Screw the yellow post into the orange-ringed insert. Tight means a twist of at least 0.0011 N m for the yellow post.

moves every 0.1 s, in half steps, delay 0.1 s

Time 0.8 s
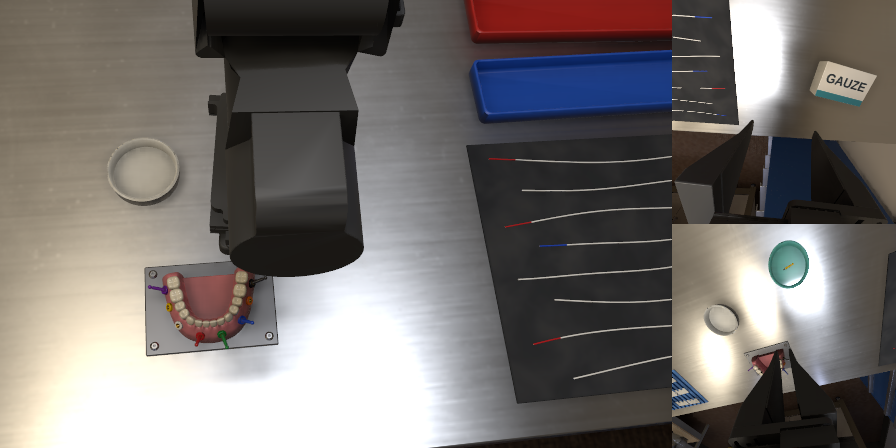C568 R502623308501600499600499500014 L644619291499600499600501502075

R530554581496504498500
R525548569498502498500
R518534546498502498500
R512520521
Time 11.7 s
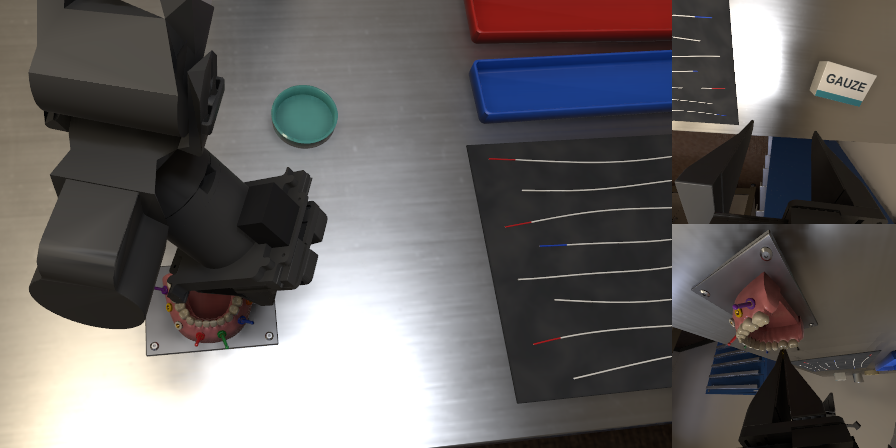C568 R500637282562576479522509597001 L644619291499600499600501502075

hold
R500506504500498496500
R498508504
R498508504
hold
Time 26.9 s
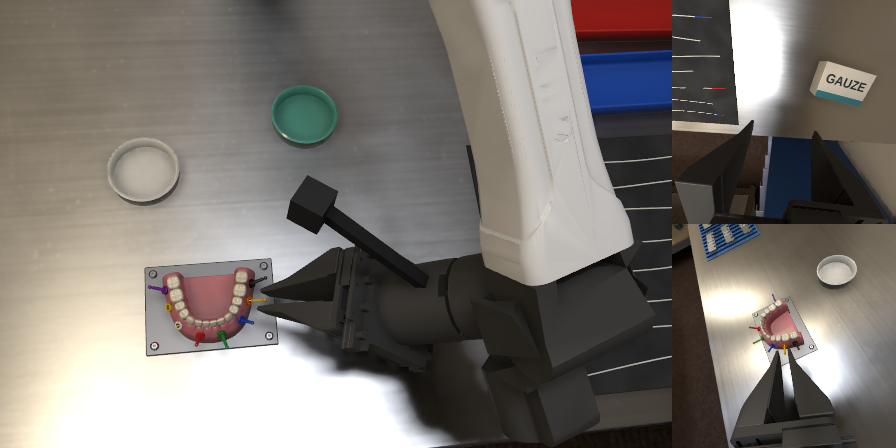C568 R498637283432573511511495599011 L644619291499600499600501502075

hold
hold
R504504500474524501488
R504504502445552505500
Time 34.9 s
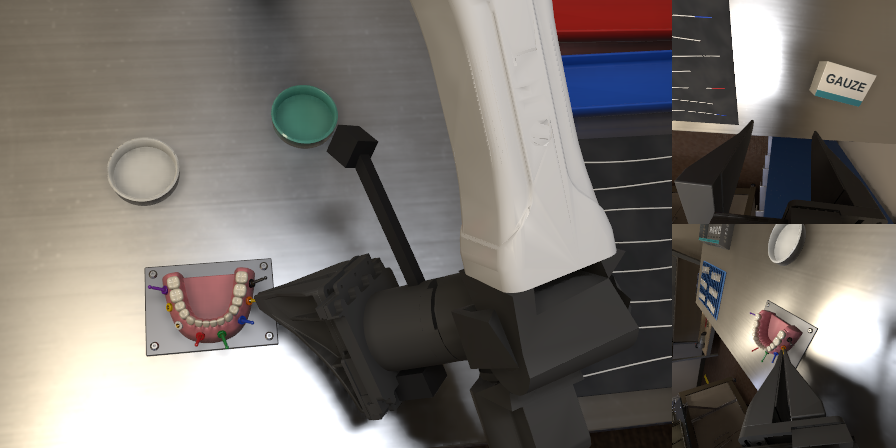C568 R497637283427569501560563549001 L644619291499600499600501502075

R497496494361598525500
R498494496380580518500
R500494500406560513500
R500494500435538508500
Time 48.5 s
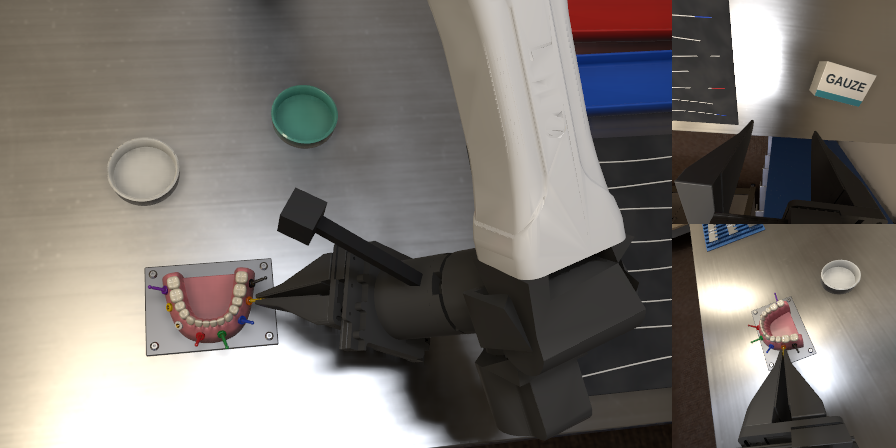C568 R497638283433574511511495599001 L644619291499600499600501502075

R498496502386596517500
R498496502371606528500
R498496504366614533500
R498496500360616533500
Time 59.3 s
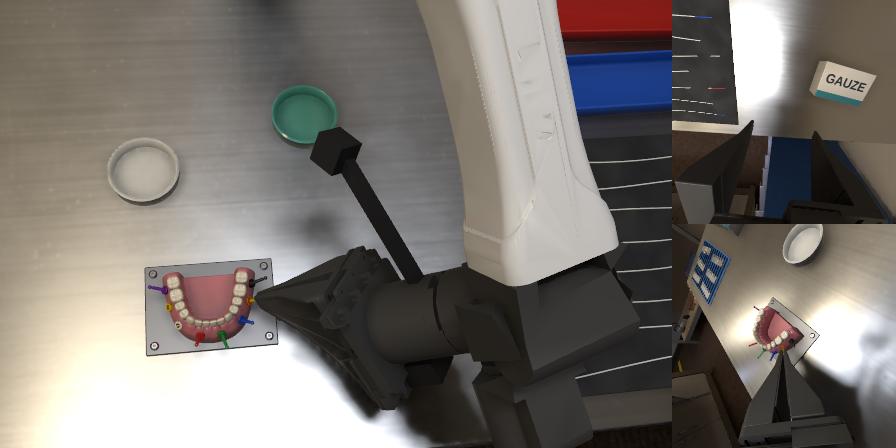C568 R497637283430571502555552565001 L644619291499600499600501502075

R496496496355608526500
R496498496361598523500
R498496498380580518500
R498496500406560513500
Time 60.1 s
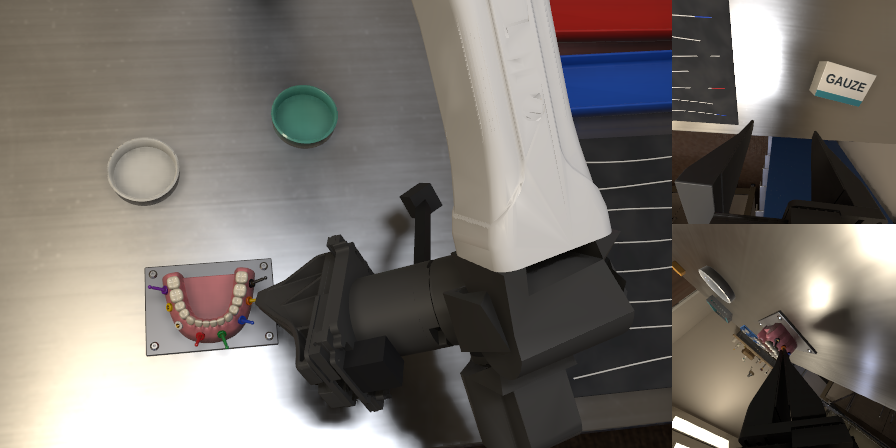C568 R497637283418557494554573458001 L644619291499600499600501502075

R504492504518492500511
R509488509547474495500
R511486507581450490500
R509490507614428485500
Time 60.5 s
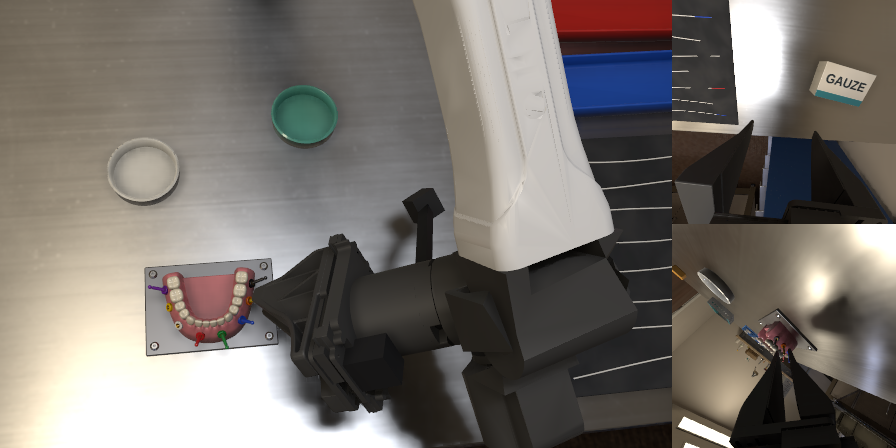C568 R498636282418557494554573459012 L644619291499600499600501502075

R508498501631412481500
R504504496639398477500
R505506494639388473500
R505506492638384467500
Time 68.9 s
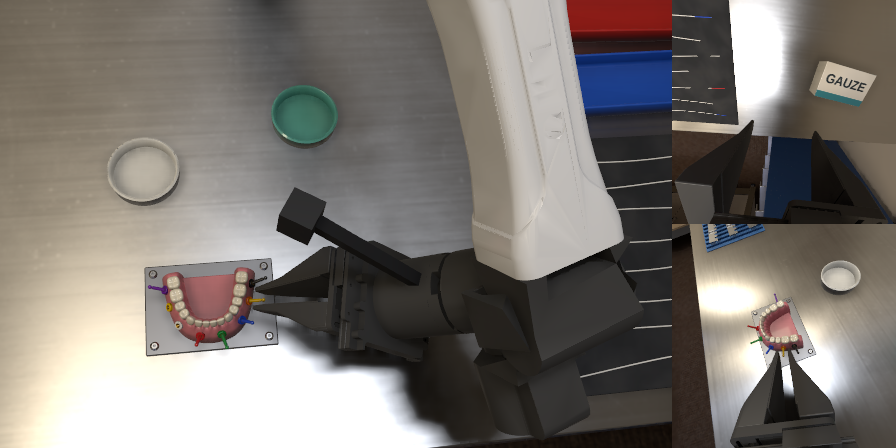C568 R497638283433573511508493599011 L644619291499600499600501502075

R502500502411580509500
R498498502384598517500
R496496502371606528500
R498496504364612533500
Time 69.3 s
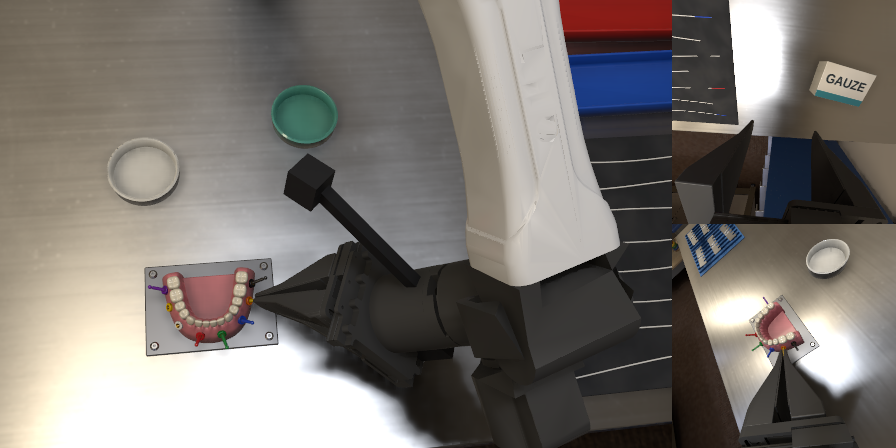C568 R497638283433574506537526589001 L644619291499600499600501502075

R498496500360614533500
R498496498356614530500
R498496496355608526500
R496498496359598522500
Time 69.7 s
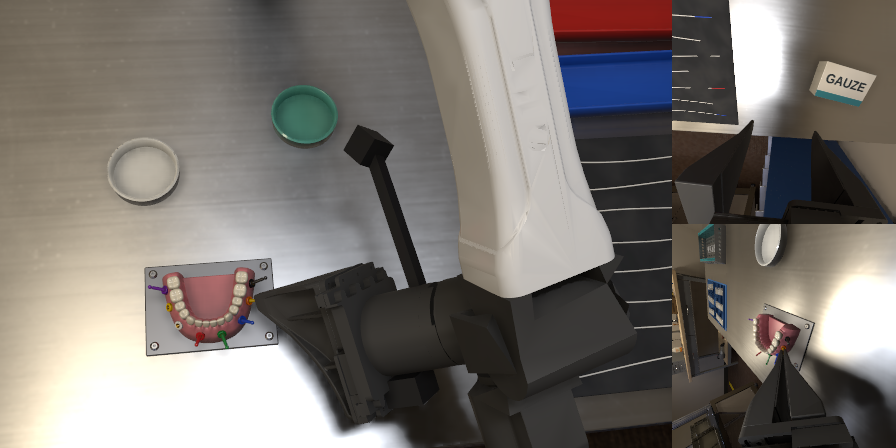C568 R497637283425566499563572531001 L644619291499600499600501502075

R498496498380580516500
R500496500404560511500
R500496500435540508500
hold
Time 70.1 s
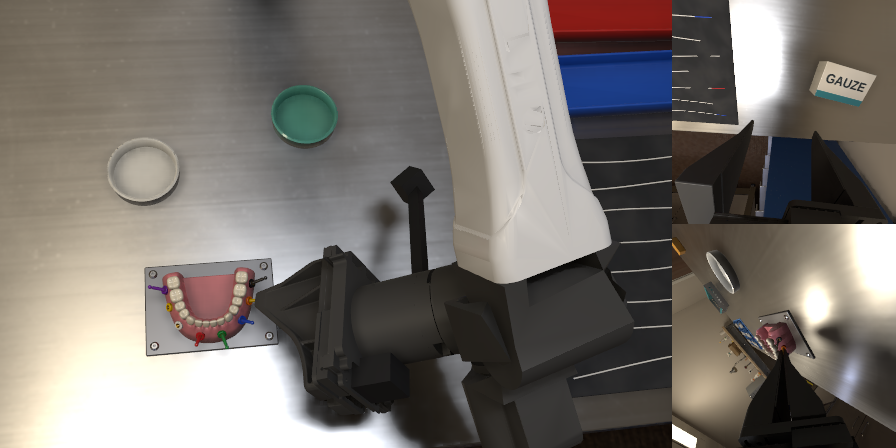C568 R497637283419558495556576468001 L644619291499600499600501502075

hold
R504492504512494499511
R509488509545476494500
R511486507581452490500
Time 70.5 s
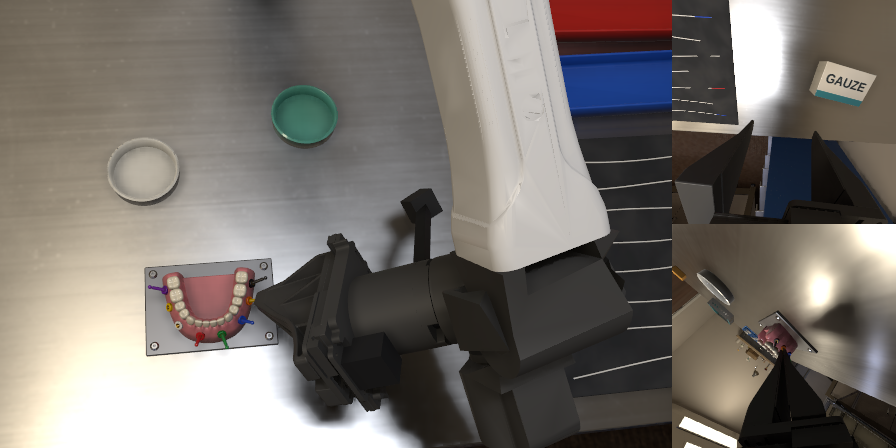C568 R497637283418557494553573457012 L644619291499600499600501502075

R511492507614430485500
R510498503633412481500
R506502499639398477500
R505504494639388471500
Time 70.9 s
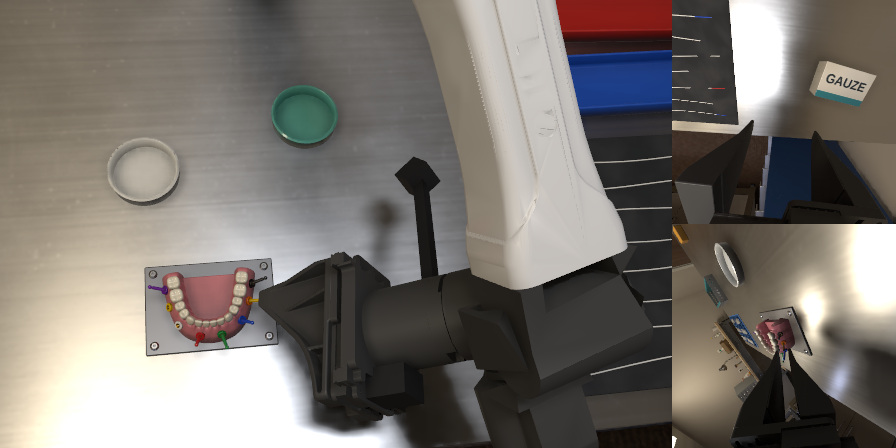C568 R499636282422563497563578507012 L644619291499600499600501502075

R503504492638382467500
R503504492636384467500
R503500494632388469500
R501502494619396477500
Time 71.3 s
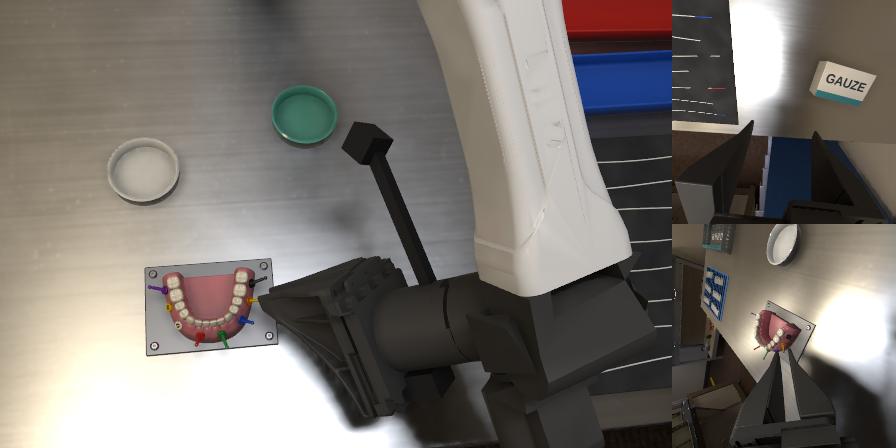C568 R499636283431572504548543576012 L644619291499600499600501502075

R496506498602408486500
R492508501573434491500
R490510501545460492500
R492508499523480494500
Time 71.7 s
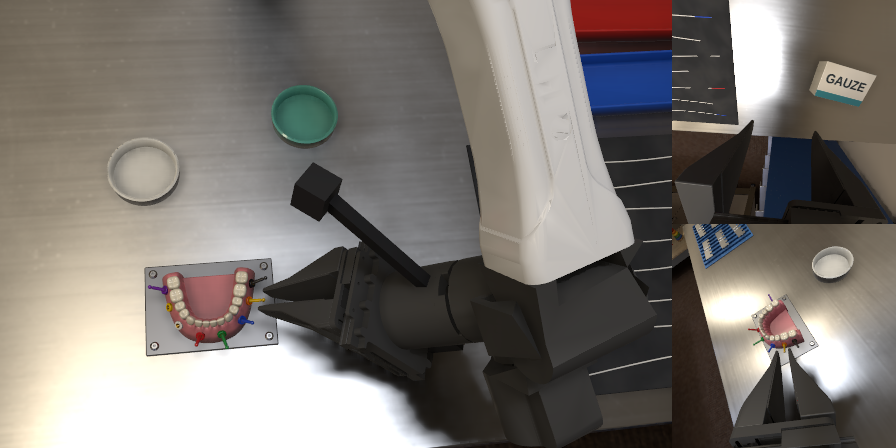C568 R498637283433573510514499599012 L644619291499600499600501502075

hold
hold
R500502498
hold
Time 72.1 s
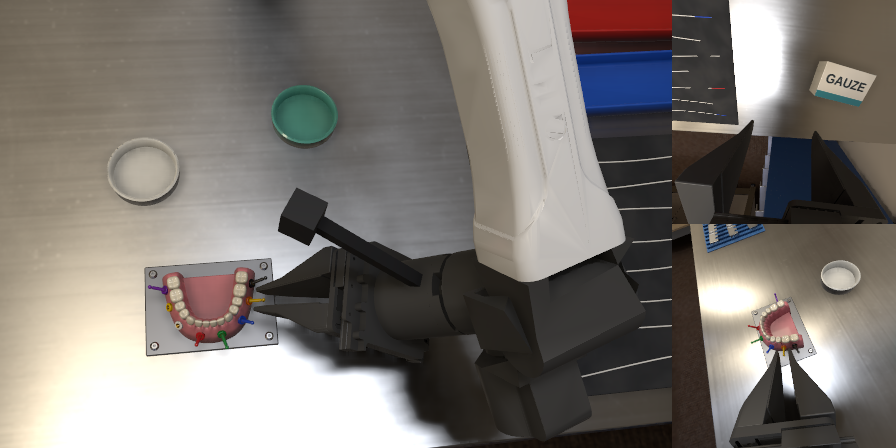C568 R497638283433573511508492599012 L644619291499600499600501502075

hold
R502502500474526499488
R504502502445552505500
R502500500409580509500
R500496500384596517500
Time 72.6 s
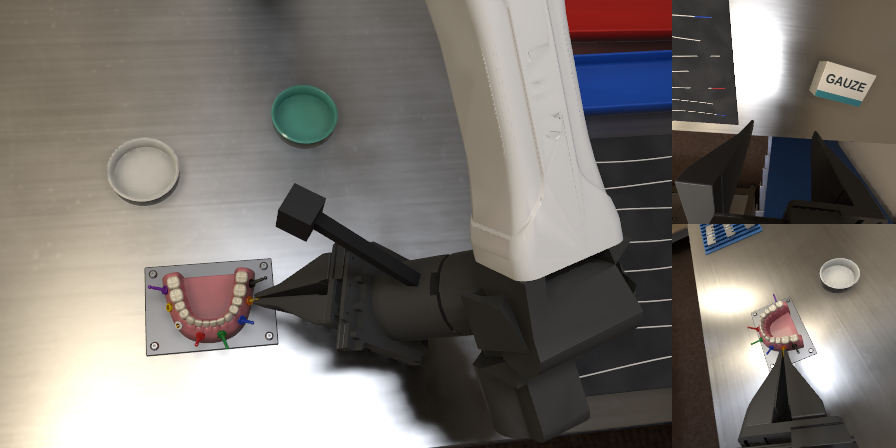C568 R497638283434574511514498599001 L644619291499600499600501502075

R498496502371606528500
R498496502364612533500
R498496500360614533500
R496496496356614530500
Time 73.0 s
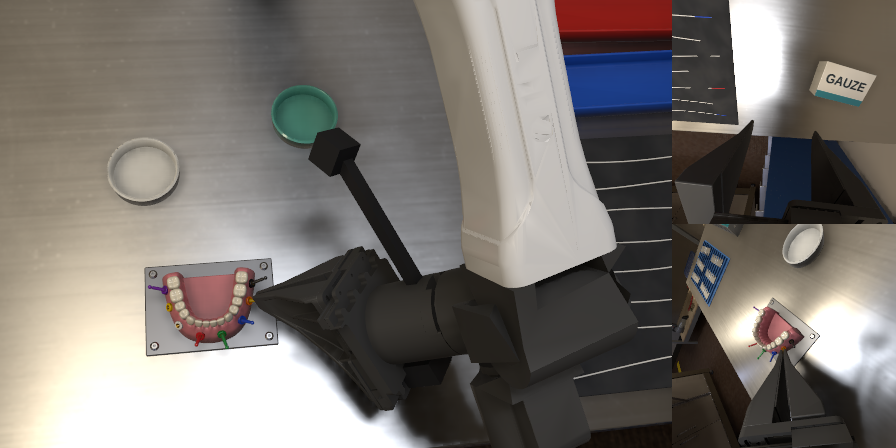C568 R497637283430571502555552566001 L644619291499600499600501502075

R497496494355608526500
R497498494359598524500
R499496494380580518500
R500496496404560513500
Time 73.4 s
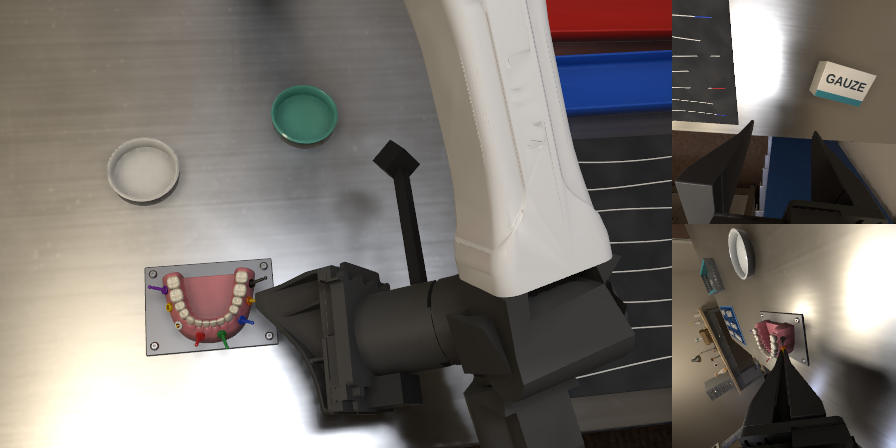C568 R497637283422563498563578503001 L644619291499600499600501502075

R500496496433540509500
hold
R498496496
hold
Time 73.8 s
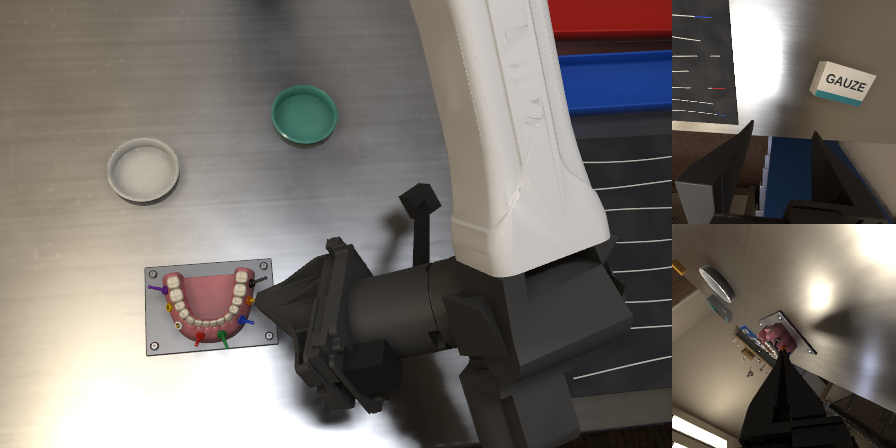C568 R497637283418557495554573458001 L644619291499600499600501502075

R498496496492504501512
R498496496494502501500
hold
hold
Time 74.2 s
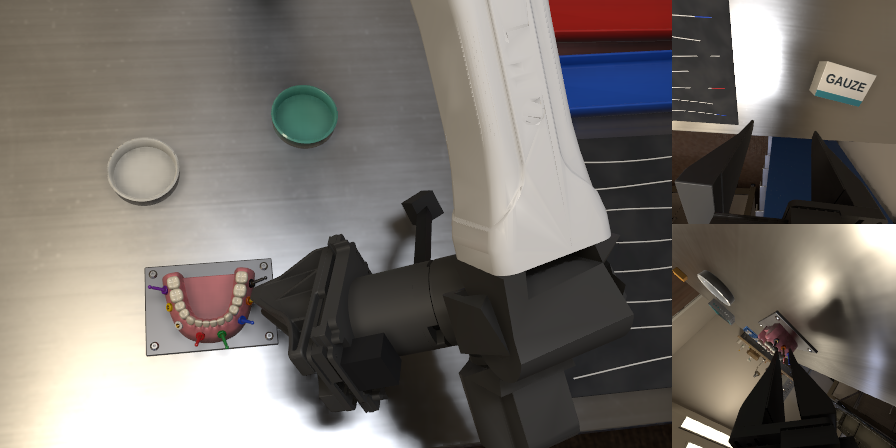C568 R497637283418556495552572455013 L644619291499600499600501502075

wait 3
R504494500498500500500
R510492505502500498500
R520490506509498495500
R527484507517492490500
R535482507531482473500
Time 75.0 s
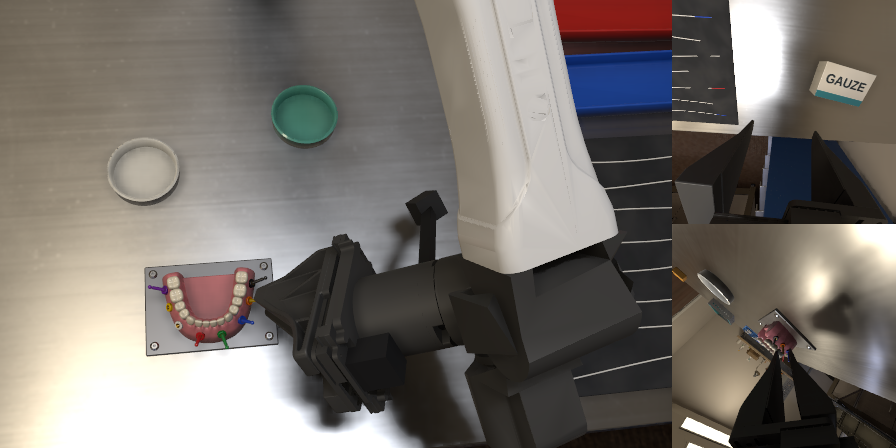C568 R499636282418558494554572456013 L644619291499600499600501502075

R540476506545470454500
R544460498555452433500
R549446489556434417500
R546436484549418412500
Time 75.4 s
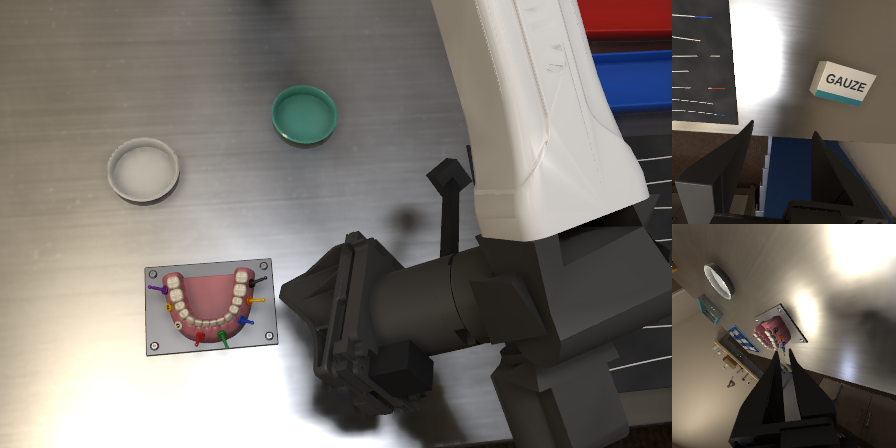C568 R504630282434575496574563477013 L644619291499600499600501502075

R540432486537406413500
R527436493521412428500
R514444497509428445500
R510464499504450464500
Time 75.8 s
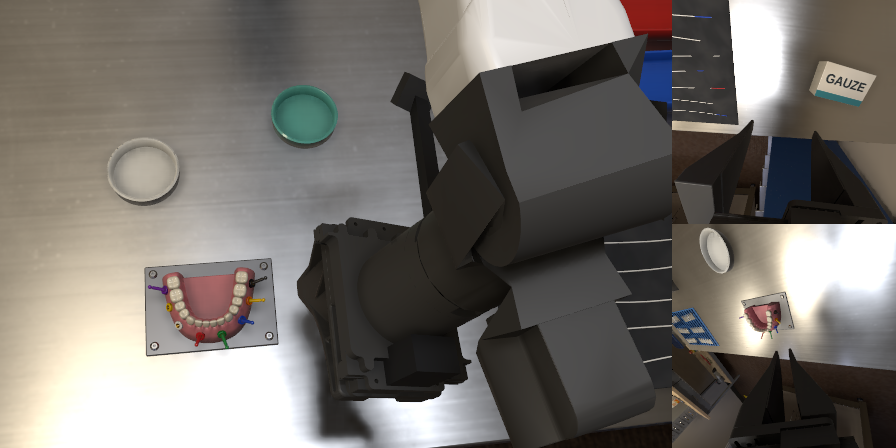C568 R506619281468594489593534514013 L644619291499600499600501502075

R508482497500468478500
hold
hold
hold
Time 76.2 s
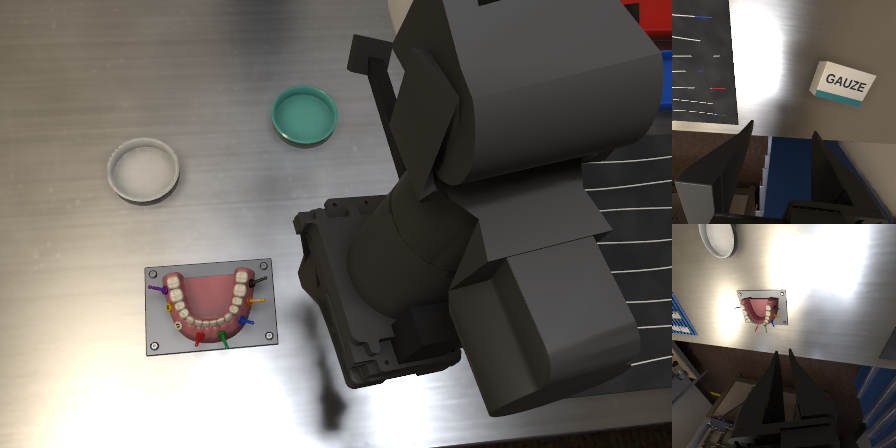C568 R507617281477596486593526526013 L644619291499600499600501502075

hold
hold
hold
R502498498
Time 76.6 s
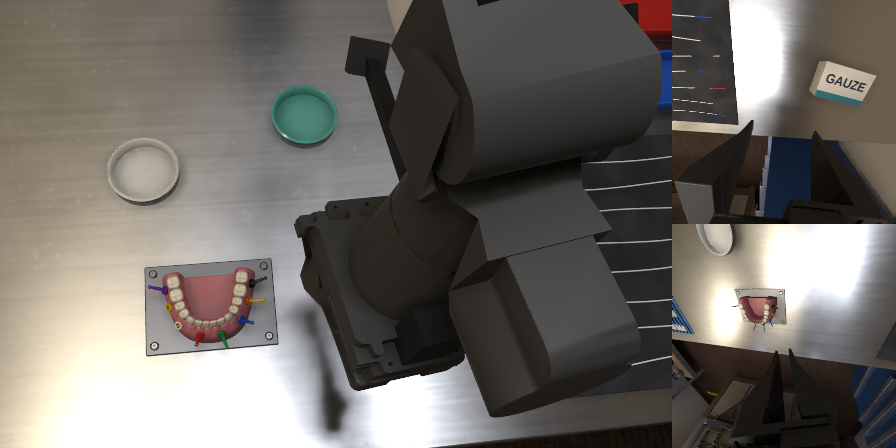C568 R507617281478596486593525527013 L644619291499600499600501502075

hold
hold
hold
hold
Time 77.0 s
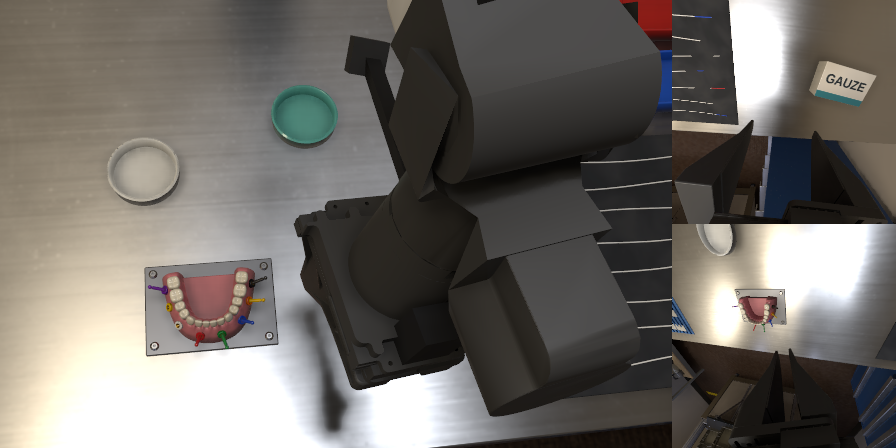C568 R507617281478596486593525527013 L644619291499600499600501502075

done
